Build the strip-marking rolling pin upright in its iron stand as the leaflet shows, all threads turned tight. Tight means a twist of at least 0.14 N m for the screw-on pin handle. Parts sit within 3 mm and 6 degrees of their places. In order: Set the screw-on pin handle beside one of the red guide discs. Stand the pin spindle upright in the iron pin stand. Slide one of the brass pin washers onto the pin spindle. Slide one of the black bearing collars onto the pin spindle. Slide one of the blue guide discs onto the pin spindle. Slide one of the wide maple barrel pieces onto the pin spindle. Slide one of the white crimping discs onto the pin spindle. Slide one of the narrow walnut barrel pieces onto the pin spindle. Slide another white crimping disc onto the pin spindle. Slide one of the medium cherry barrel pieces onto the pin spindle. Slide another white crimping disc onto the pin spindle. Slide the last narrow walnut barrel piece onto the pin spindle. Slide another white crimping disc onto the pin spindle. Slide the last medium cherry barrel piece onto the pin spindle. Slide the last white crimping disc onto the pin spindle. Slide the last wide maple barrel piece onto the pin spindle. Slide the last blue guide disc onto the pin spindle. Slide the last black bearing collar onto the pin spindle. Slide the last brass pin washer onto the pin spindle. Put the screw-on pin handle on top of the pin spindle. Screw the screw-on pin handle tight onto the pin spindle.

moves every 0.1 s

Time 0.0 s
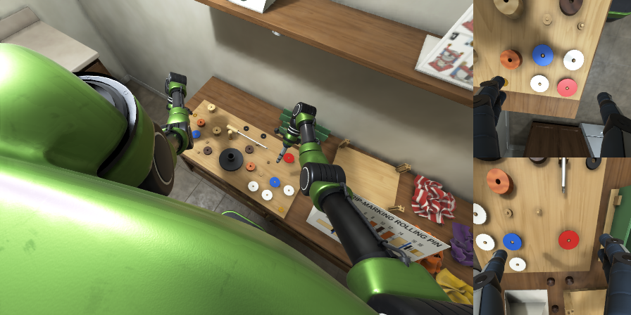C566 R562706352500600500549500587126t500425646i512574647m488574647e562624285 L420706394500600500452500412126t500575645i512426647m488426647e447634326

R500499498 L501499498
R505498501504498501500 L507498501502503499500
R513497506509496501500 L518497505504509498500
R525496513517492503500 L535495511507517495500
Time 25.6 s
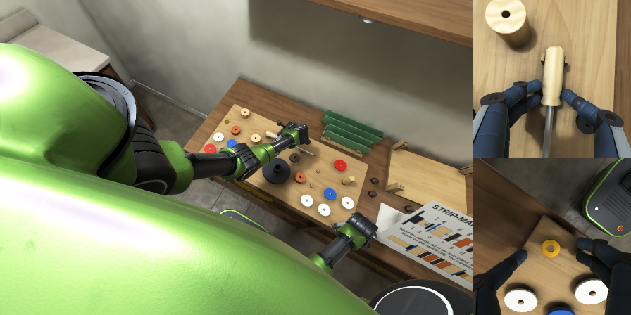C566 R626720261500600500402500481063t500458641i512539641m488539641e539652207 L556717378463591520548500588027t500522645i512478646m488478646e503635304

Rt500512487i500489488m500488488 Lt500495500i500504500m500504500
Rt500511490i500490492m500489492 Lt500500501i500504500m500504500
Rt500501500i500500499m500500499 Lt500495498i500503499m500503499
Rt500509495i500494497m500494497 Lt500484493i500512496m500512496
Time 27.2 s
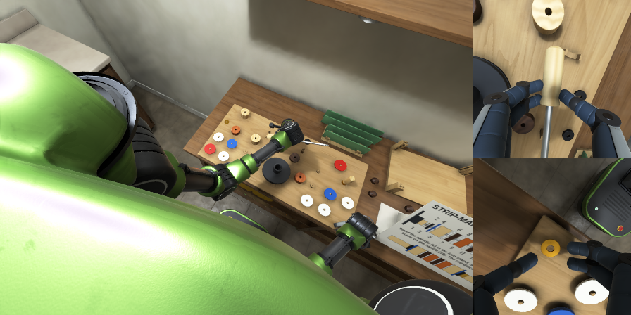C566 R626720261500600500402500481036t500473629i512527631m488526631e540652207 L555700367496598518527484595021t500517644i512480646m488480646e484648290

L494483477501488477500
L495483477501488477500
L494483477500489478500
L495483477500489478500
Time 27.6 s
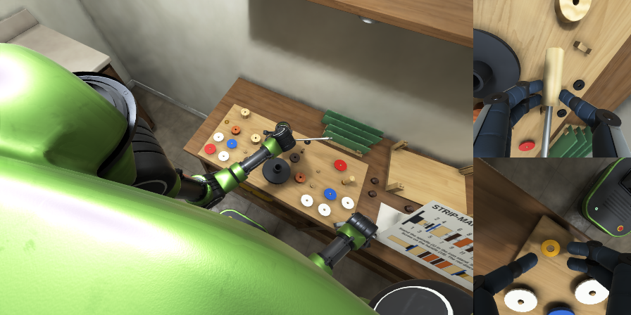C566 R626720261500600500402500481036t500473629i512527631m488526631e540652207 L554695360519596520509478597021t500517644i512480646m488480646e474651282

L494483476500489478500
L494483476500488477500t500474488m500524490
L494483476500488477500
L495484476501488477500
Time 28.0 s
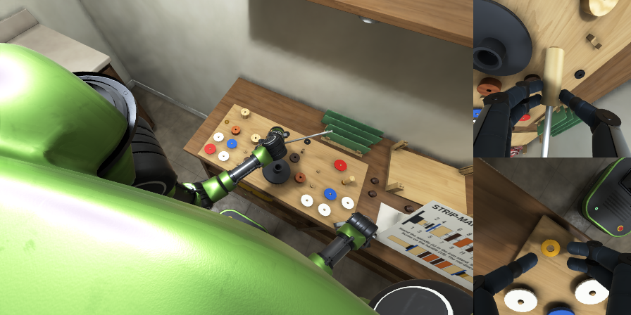C566 R627720261500600500402500481036t500473629i512527631m488526631e540652207 L554689352540589524491478597021t500518644i512480646m488480646e463653275

L495486476501489478500
L495487476501489478500
L495488475500489477500
L495489474500489477500
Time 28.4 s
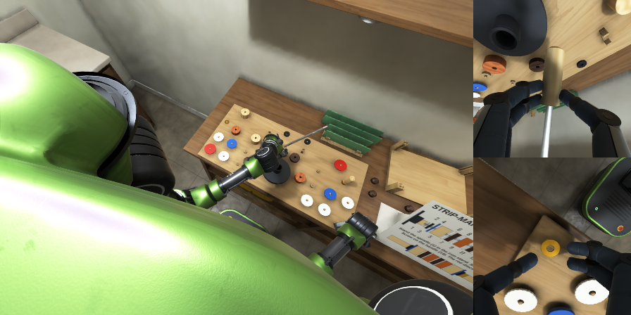C566 R627720261500600500402500481036t500473629i512527631m488526631e540652207 L553685345557576532473481594021t500518644i512480646m488480646e453653268

L495492473500488477500
L495494473500488477500
L495496472500488477500
L495498472501489477500
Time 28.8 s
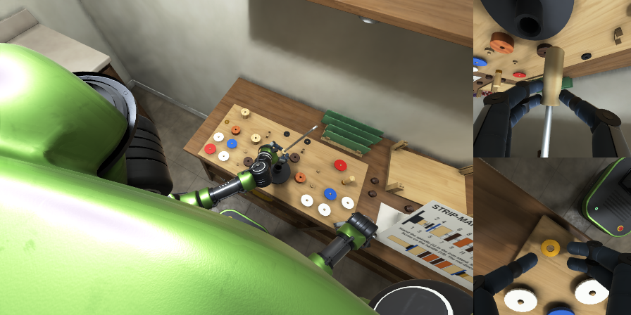C566 R627720261500600500402500481036t500473629i512527631m488526631e540652207 L552683337569560541457489589021t500518644i512480646m488480646e443652265

L496501473501489478500
L496506475500490481500
L497511480500493485500
L498517487500496490500
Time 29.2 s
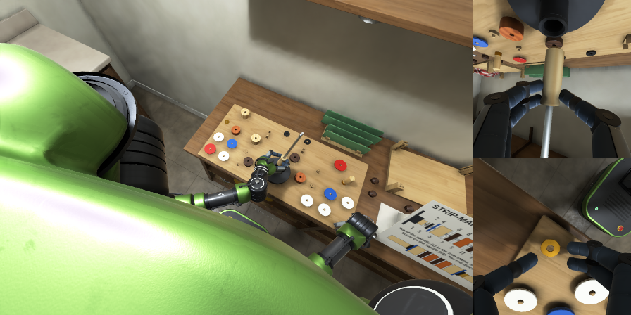C566 R627720261500600500402500481036t500473629i512527631m488526631e540652207 L551685329575544549446498584021t500518644i512480646m488480646e436651266

L499518494
L499513497
hold
hold
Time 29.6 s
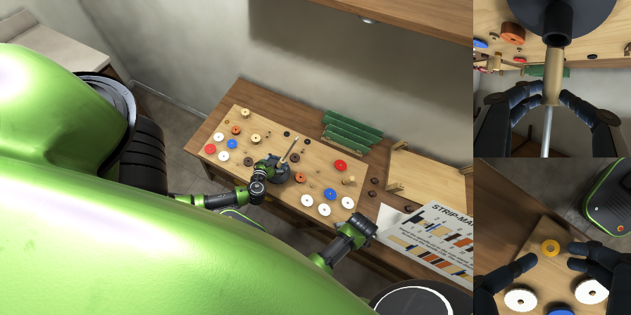C566 R627720261500600500402500481036t500473629i512527631m488526631e540652207 L551689328576542549446500584021t500518644i512480646m488480646e436651266

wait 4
R500500500 Lt500475489i500524490
hold
hold
R500500499
hold
hold
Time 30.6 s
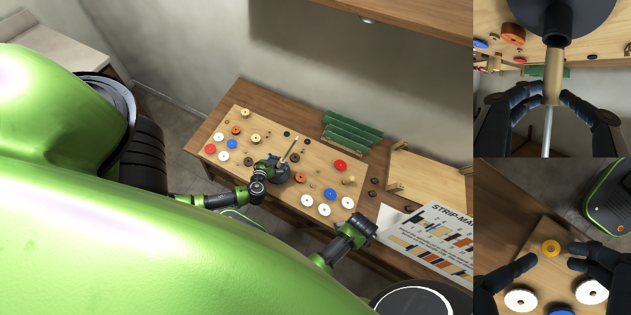C566 R627720261500600500402500481036t500473629i512527631m488526631e540652208 L551689328576542549446500584021t500518644i512481646m488480646e436651266

L500501500499499500500
L500503501498499501500
L500506501497500501500
L499509500
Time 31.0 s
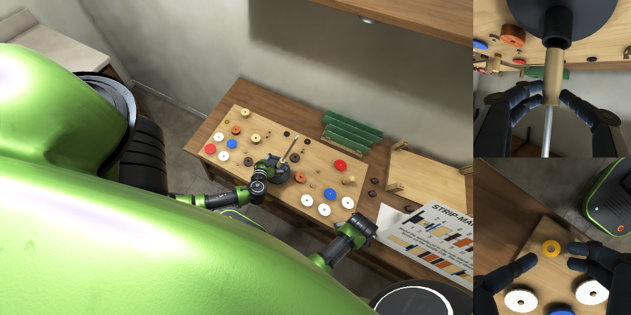C566 R627720261500600500402500481036t500473629i512527631m488526631e540652208 L551690329575544549445501584021t500518644i512481646m488480646e436651266

L499512500
L499515500
L499519500
L499522499
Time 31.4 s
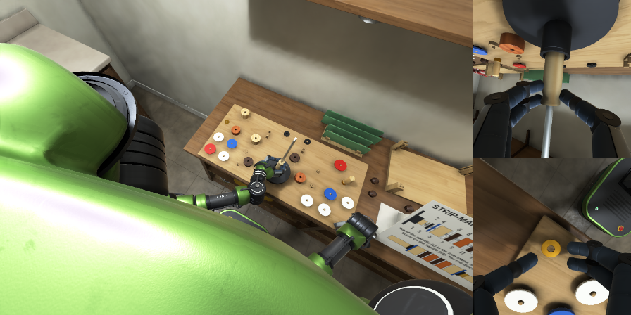C566 R627720261500600500402500481036t500473629i512527631m488526631e540652208 L551696329575544548445502584021t500518644i512481646m488480646e437651266

L499524499
L500523499t500481492i500518493m500518493
L500517499t500493498i500506498m500507498
L499510499t500501500i500499500m500499500
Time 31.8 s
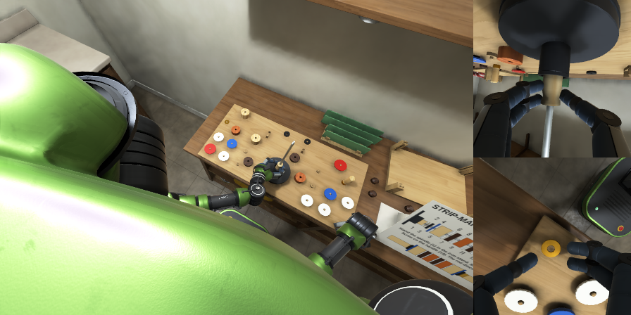C566 R627720261500600500402500481036t500473629i512527631m488526631e540652208 L551703329576544548445502584022t500519645i512480646m488480646e439651267

L499504499500500501500t500502500i500498500m500498500
Lt500503500i500497500m500497500
Lt500503500i500496500m500496500
L498499499t500508500i500493500m500493500
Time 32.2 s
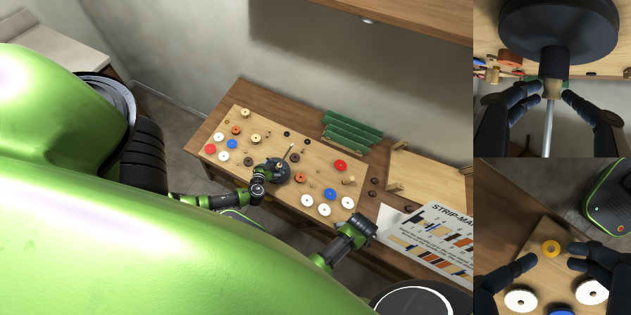C566 R627720261500600500402500481036t500473629i512527631m488526631e540652208 L551704329575545548445501584030t500523645i512476646m488476647e440651267

L489499493
L477497487
L462492486499501503500t500503500
L451486492497503506500t500502501
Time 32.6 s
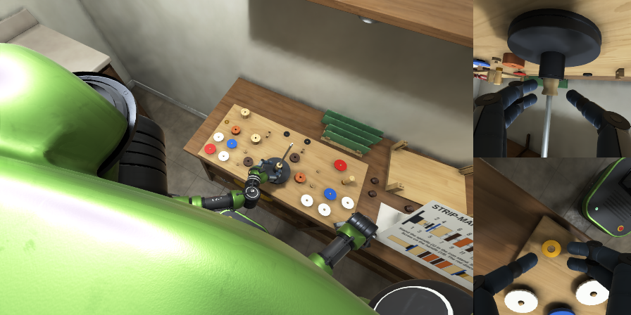C566 R627720261500600500402500481036t500473629i512527631m488526631e540652208 L544702325575546548446501584041t500529645i512471646m488471646e433650266

L449478510495506512500
L452472528494508516500
L458467540493509518500
L462465546494510519500
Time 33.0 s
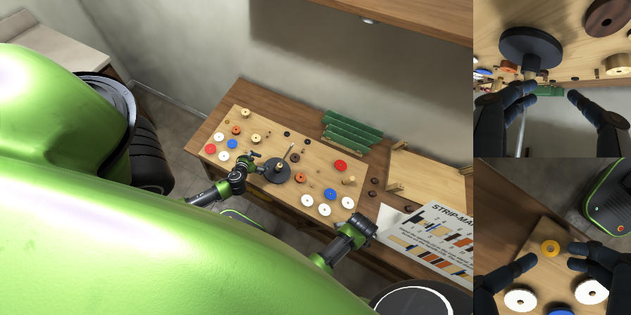C566 R627720261500600500402500481036t500473629i512527631m488526631e541652208 L529694333569562537453500588042t500530646i512471646m488471646e426646253

L463465548494510520500
L463464550494511520500
L462465550493511521500
L461465549493511521500
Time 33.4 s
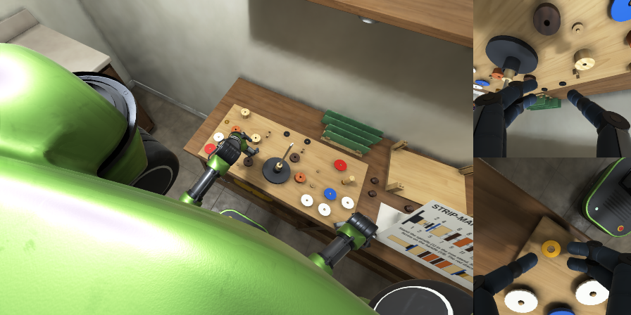C566 R627720261500600500402500481036t500473629i512527631m488526631e540652208 L517685347558577526462498592042t500530646i512471646m488471646e440648248

L461466549493511521500
L462467548493511521500
L463471547493511521500
L466478543493510519500
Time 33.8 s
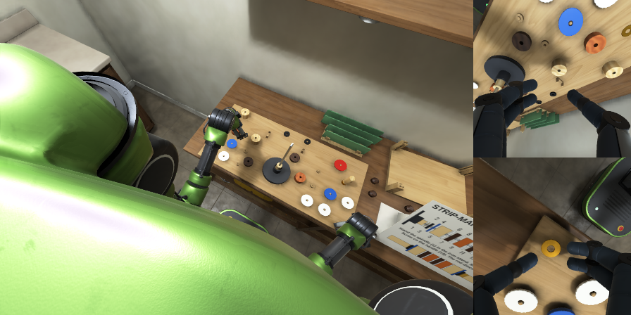C566 R627720261500600500402500481036t500473629i512527631m488526631e540652208 L505675363542590513474498596042t500530646i512471646m488471646e455653263

L475494531495507514500
L485510517
L494515505499502504500
hold
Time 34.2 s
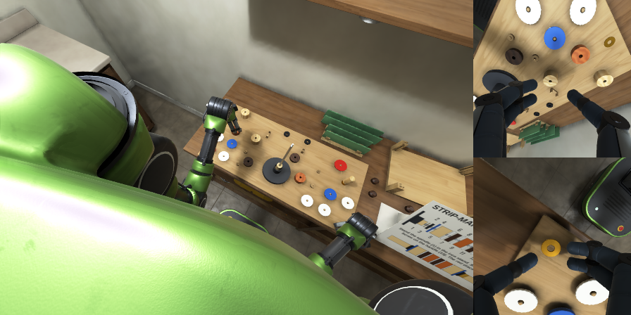C566 R627720261500600500402500481036t500473629i512527631m488526631e540652207 L498676370531595506480501598042t500530646i512471646m488471646e459653273

L499503499
hold
hold
hold
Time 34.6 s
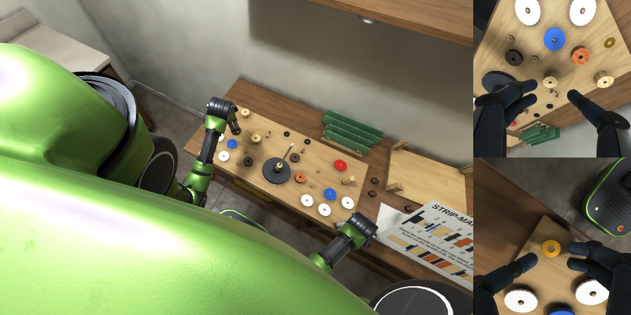C566 R627720261500600500402500481036t500473629i512527631m488526631e540652207 L498676370531595506481500598042t500530646i512471646m488471646e459653273

hold
hold
R499502499
R499509499
R499513499499499501500
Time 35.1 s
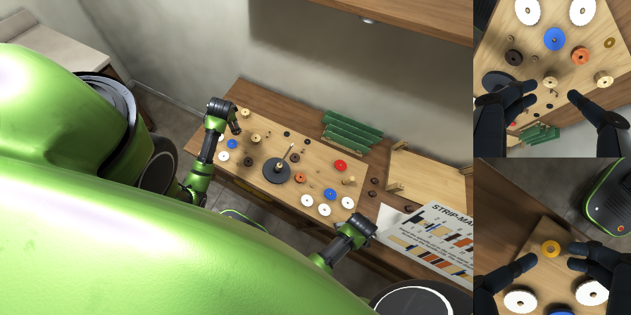C566 R627721261500600500402500481036t500473629i512527631m488526631e540652207 L498676370531595506480500598042t500530646i512471646m488471646e459653273

R499514499
R499510499t500505500i500495500m500495500
R499506499500500500500
Ri500495500m500495500
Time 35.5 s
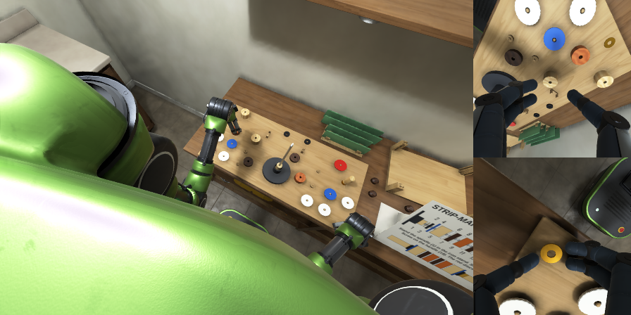C566 R627724261500600500402500480030t500476629i512523631m488523631e541652208 L498676370531595506480500598042t500530646i512471646m488471646e459653273

Rt500504501i500495500m500495500
R498503498t500504501i500495500m500495500
Rt500504501i500495500m500495500
Rt500504501i500495500m500495500
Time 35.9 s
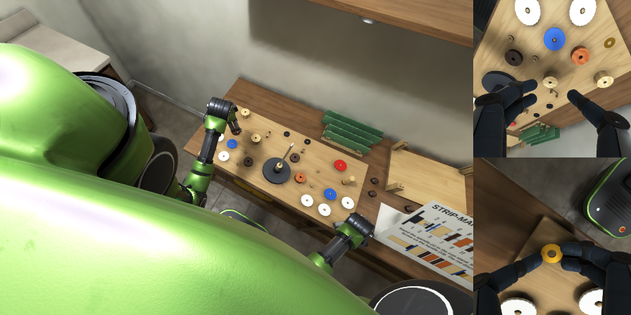C566 R627724261500600500402500480021t500480629i512518631m488517631e541652208 L498676370531595506480500598042t500530646i512471646m488471646e459653273

R497503498t500504501i500495500m500495500
Rt500504501i500499500m500495500
Rt500501500i500498499m500499499
Rt500503498i500497498m500497498
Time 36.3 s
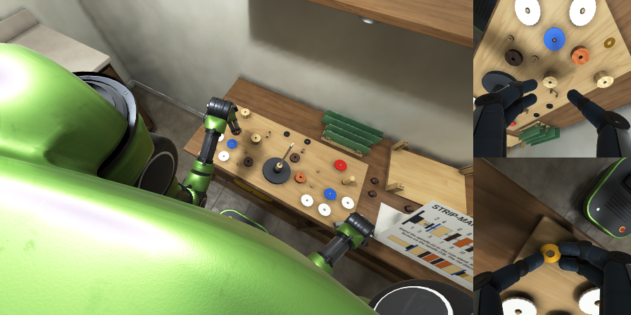C566 R627724261501600500402501480017t500481630i512516632m488515632e541652208 L498676370531595506480500598042t500530646i512471646m488471646e459653273

Rt500505497i500495497m500496497
hold
hold
Ri500496498
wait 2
R497490498
R495476501
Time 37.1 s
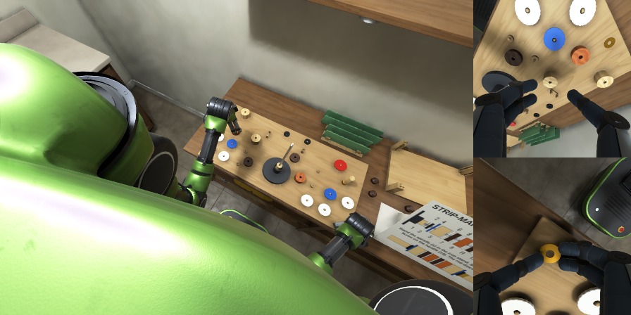C566 R627723261500600500402500480018t500481629i512516631m488515631e541652208 L498676370531595506480500598042t500530646i512471646m488471646e459653273

R488460510500496500500
R478450520500493500500
R469448528500490500500
R463448534500488500500
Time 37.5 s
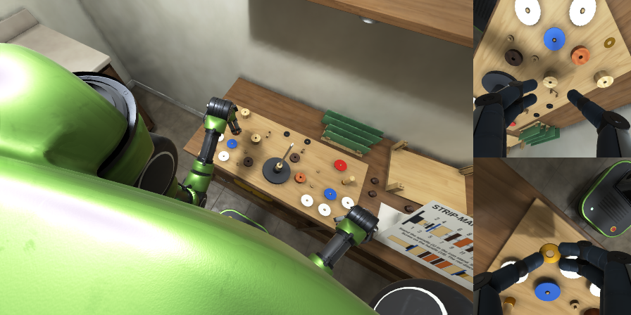C566 R620708267500600499404500473018t500481629i512516631m488515631e540651204 L498676370531595506480500598042t500530646i512471646m488471646e459653273

R460450536500488501500
R460450537500487501500
R460450537501487501500
R460450537501487501500
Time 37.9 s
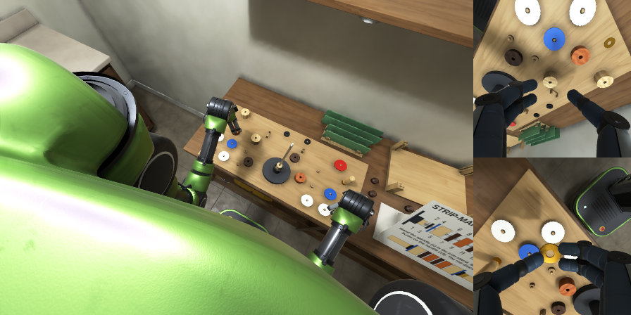C566 R608694278500600499408500461018t500481629i512516631m488515631e543651201 L498676370531595506480500598042t500530646i512471646m488471646e459653273

R459450538501487501500
R459450538500487501500
R459450538500487501500
R460450538500487501500
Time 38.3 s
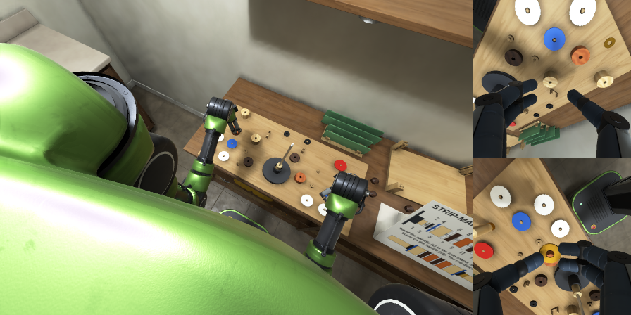C566 R595678290500600500415500448018t500481629i512516631m488515631e550653206 L498676370531595506480500598042t500530646i512471646m488471646e459653273

R460450538500487501500
R460450537500488501500
R459450537500488501500
R459450537500488501500
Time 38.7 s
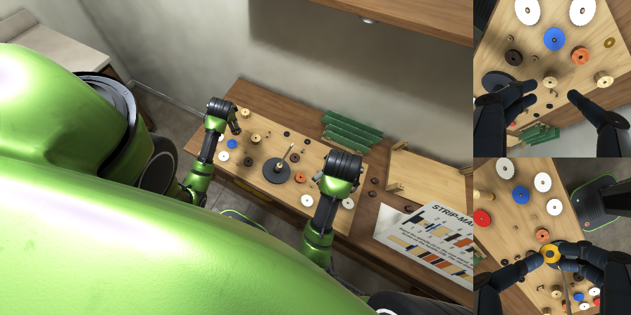C566 R580660304500600500424500435018t500481629i512516631m488515631e555653221 L498676370531595506480500598042t500530646i512471646m488471646e459653273

R459451537500487501500
R458452538500487501500
R456457540500488501500
R455462541501490501500
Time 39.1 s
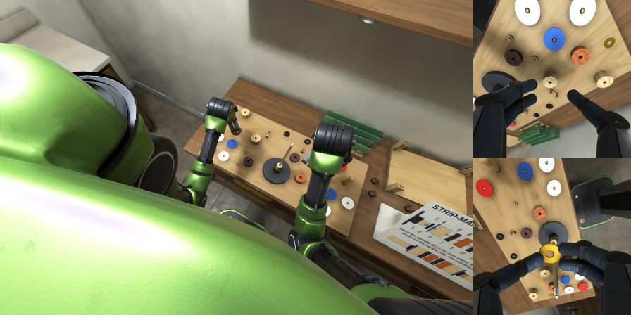C566 R568646315500600499432499426018t500481629i512516631m488515631e555651240 L498676370531595506480500598042t500530646i512471646m488471646e459653273

R455476541
R458489538
R469505527
R481515515500499500500
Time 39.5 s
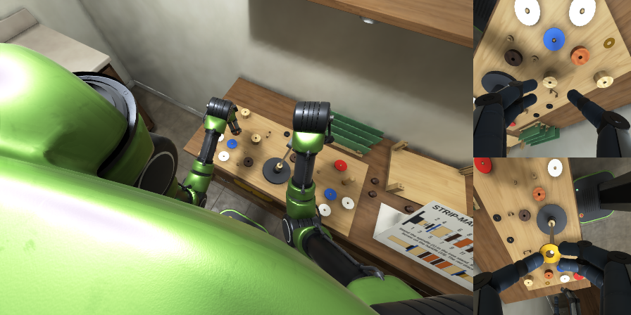C566 R555641327500600500437499423018t500481629i512516631m488515631e551646253 L498676370531595506480500598042t500530646i512471646m488471646e459653272

R492515505
hold
hold
R501501499
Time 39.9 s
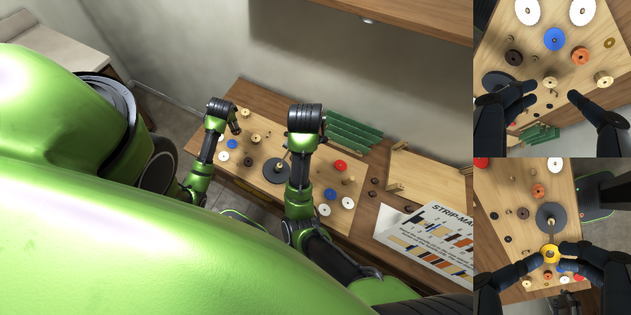C566 R553645329500600499437499422018t500481629i512516631m488515631e550647252 L498676370531595506480500598042t500530646i512471646m488471646e459653273

hold
hold
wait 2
R501499497 L501499498
L502499498
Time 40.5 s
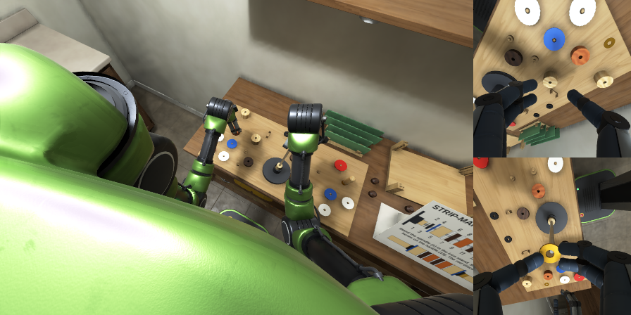C566 R553645329500600499437499422018t500481629i512516631m488515631e550647252 L498676370531595506480500598042t500530646i512471646m488471646e459653273

hold
hold
hold
R499502499501500500500
R498504499
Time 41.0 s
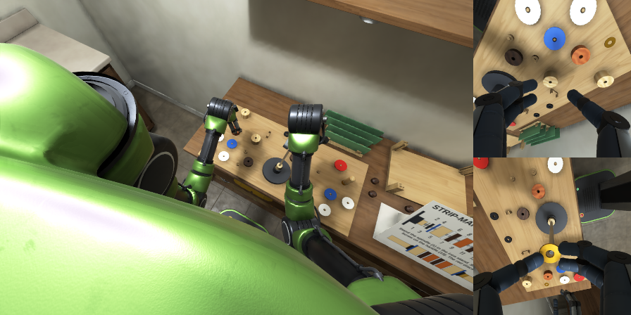C566 R553645329500600499437499422018t500481629i512516631m488515631e550647252 L498676370531595506480500598042t500530646i512471646m488471646e459653273

R498506499
R499507499
R499510499
R500513498
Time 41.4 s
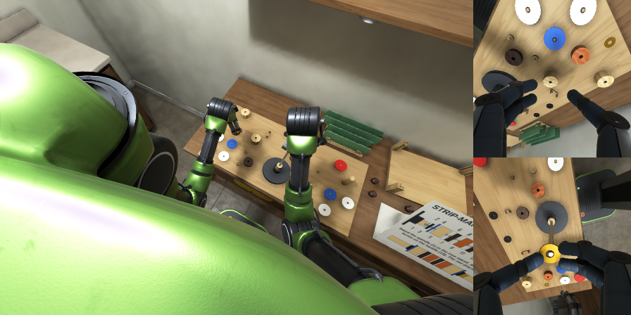C566 R552648329500600500437500422018t500481629i512516631m488515631e550648250 L498676370531595506480500598042t500530646i512471646m488471646e459653273

R500515498502500502500
R500514498503500503500
R501513498505500506500
R501513498507500507500
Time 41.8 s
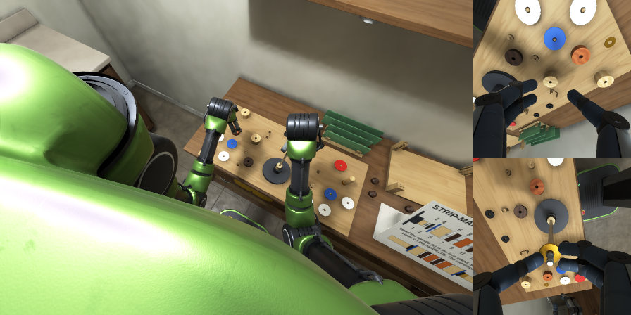C566 R552652329497600502437500422018t500481629i512516631m488515631e551649246 L498676370531595506480500598042t500530646i512471646m488471646e459653273

R501513498508500509500
R501513498508500509500t500506497
R501512498508500509500
R501513498508500509500
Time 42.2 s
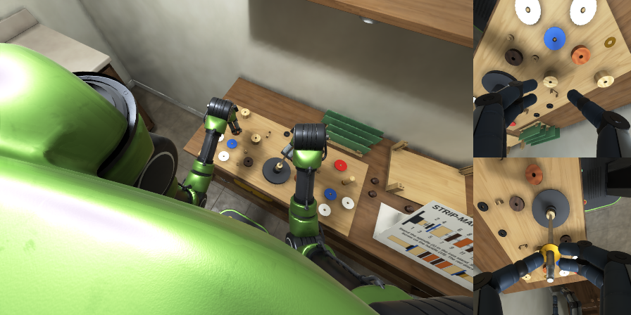C566 R552656329488599510437500422018t500481629i512516631m488515631e553651238 L498676370531595506480500598042t500530646i512471646m488471646e459653273

R501513498508500509500
R501515498508500509500
R501523498507500508500
R500532498506500507500
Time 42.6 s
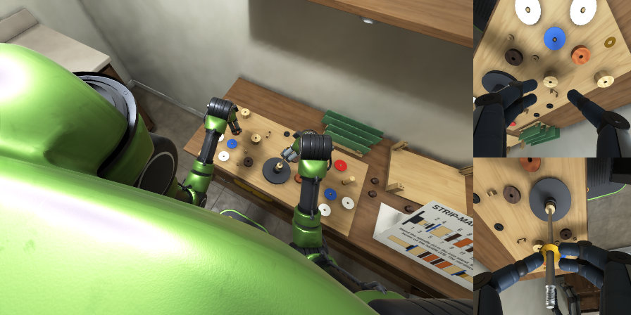C566 R552662329477595519437500422018t500481629i512516631m488515631e555653230 L498676370531595506480500598042t500530646i512471646m488471646e459653273

R500543498
R500550498
R500555499
R500557499
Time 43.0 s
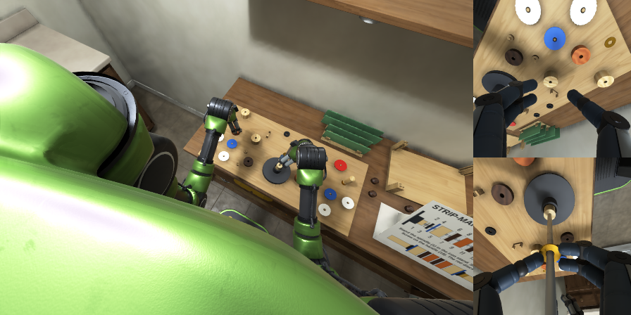C566 R552677329473594522437500422018t500481629i512516631m488515631e555653222 L498676370531595506480500598042t500530646i512471646m488471646e459653273

R499557499
R499556498
R499548499
R500540499t500505497i500497499m500497498
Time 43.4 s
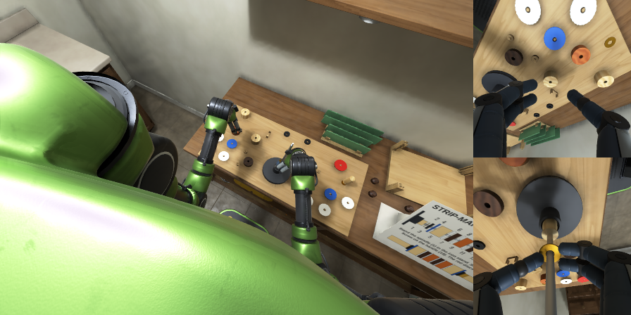C566 R552695329473594522437500422018t500481629i512516631m488515631e555653218 L498676370531595506480500598042t500530646i512471646m488471646e459653273

R500525499t500502499i500499500m500499499
R500514499t500499500i500501500m500501500
Rt500497500i500502500m500502500
R501501498t500496500i500504500m500504500
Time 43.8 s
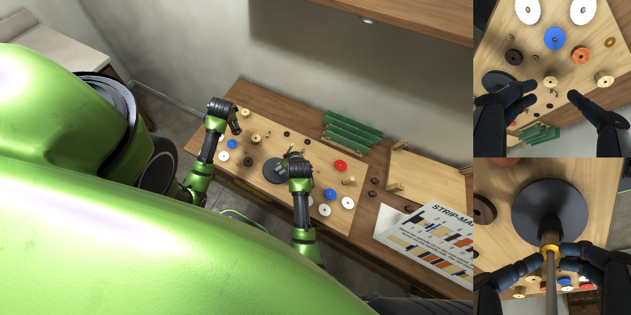C566 R552701329473594522437500422019t500480629i512517631m488516631e555653217 L498676370531595506480500598042t500530646i512471646m488471646e459653273

R509499491t500492500i500509500m500510500
R520498482500501500500t500494501
R535497472499502500500
R547497466499504499500
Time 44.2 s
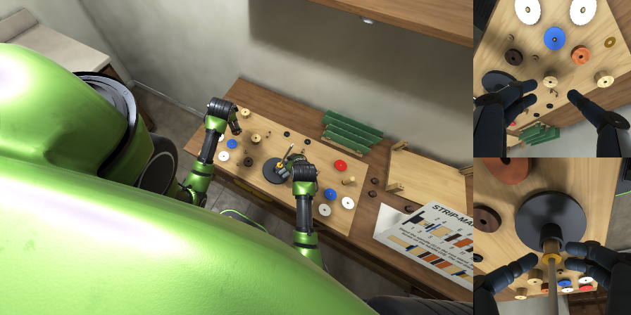C566 R557701325473594522436500423035t500473630i512525631m488525631e555653213 L498676370531595506480500598042t500530646i512471646m488471646e459653273

R556497465497509498500
R561498466496513497500
R564499469495516496500
R565499471495517496500
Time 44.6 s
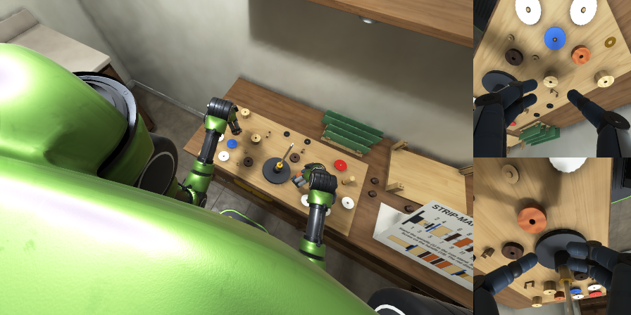C566 R577701315478595522428499431036t500473630i512526631m488526631e552653208 L498676370531595506480500598042t500530646i512471646m488471646e459653273

R565499472494518496500
R565500472494518496500
R566500472494519495500
R565500472494518495500
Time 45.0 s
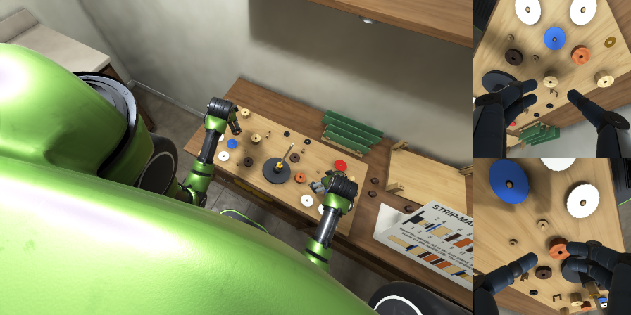C566 R595701307485597520417498444036t500473630i512526631m488526631e551653210 L498676370531595506480500598042t500530646i512471646m488471646e459653273

R561504474494517495500
R554509477495515496500
R538517483496511497500
R521522490
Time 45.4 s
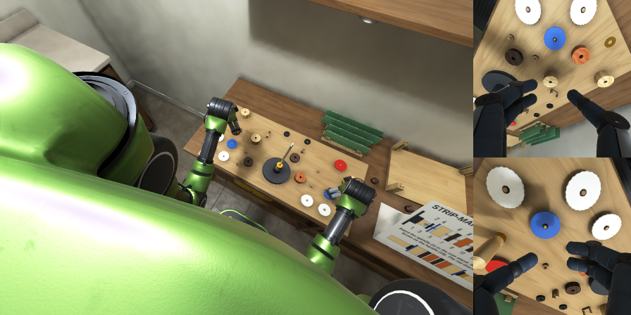C566 R616703299493598516407499462036t500473630i512526631m488526631e552653214 L498676370531595506480500598042t500530646i512471646m488471646e459653273

R508519495 L499500499
hold
hold
hold
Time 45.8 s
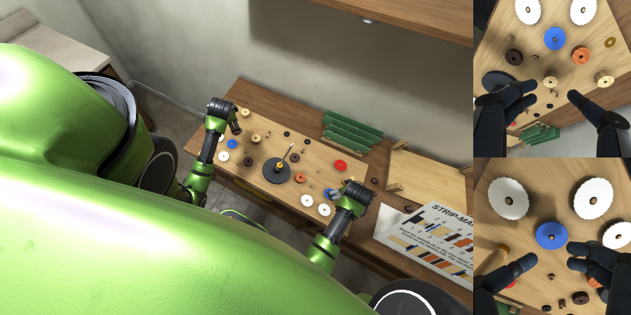C566 R619708298494599515407500464036t500473630i512526631m488526631e552653215 L498676370531595506480500598042t500530646i512471646m488471646e459653273

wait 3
R499499500
R499499501
hold
hold
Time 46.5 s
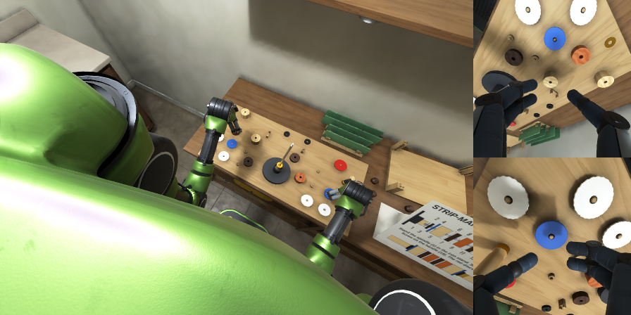C566 R618708298494599515407500464036t500473630i512526631m488526631e553653215 L498676370531595506480500598042t500530646i512471646m488471646e459653273

hold
R500499499 L500499499
Re500503500 L500498499e501503501
Re500508501 Le501508503
Re501514501 Le502514506
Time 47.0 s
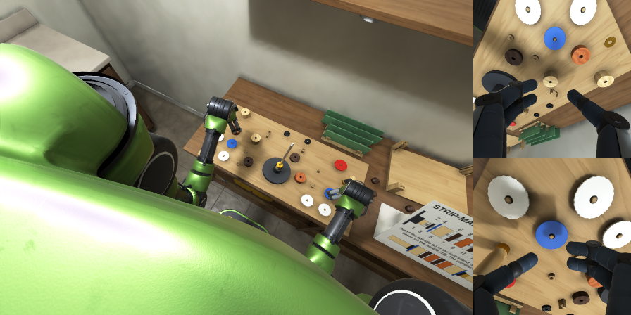C566 R618707298494599515407500464036t500473630i512526631m488526631e553653215 L498675370531595506480500598042t500530646i512471646m488471646e459653273

Re501518501 Le503518508
Re501521501 Le503520509
Re501520502 L499499499e503520509
Re501518502 L499500499e503517508
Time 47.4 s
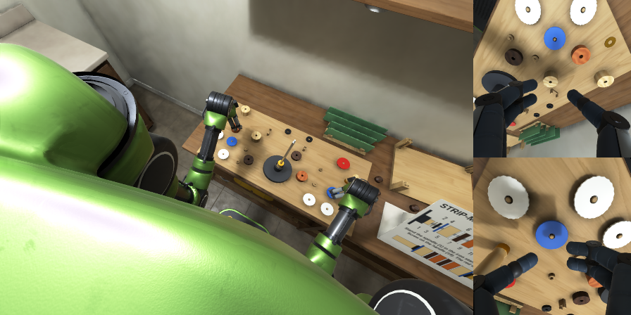C566 R619701298494599515407500464036t500473630i512526631m488526631e553653215 L498669370531595506480500598042t500530646i512471646m488471646e460652275

L499500499e502512506
hold
hold
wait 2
Lt500504501i500495501m500495501
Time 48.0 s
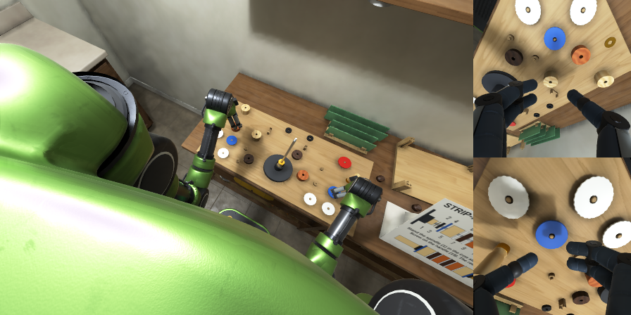C566 R619698298494599515407500464036t500473630i512526631m488526631e553653216 L498666370531595506480500598043t500531646i512471646m488471646e460653277

Lt500517504i500482504m500482504
Lt500530503i500472503m500469503
Lt500537499i500463499m500467500
Li500474498m500472497
